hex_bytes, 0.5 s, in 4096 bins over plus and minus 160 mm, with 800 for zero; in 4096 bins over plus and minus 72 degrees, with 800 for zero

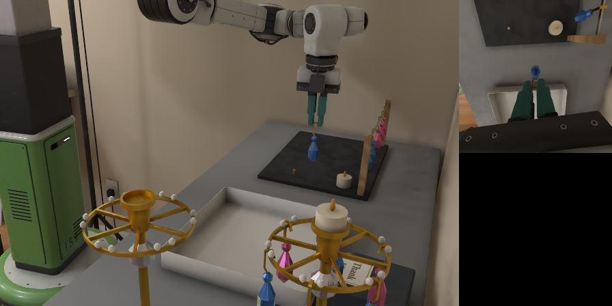R 210 352 1042, 1 100 0, 95 -1 -30, 11. Base. Camera 1367, 1 39 92, 100 -1 0

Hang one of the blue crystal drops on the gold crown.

2C755678A80B7F8796EB6800800800
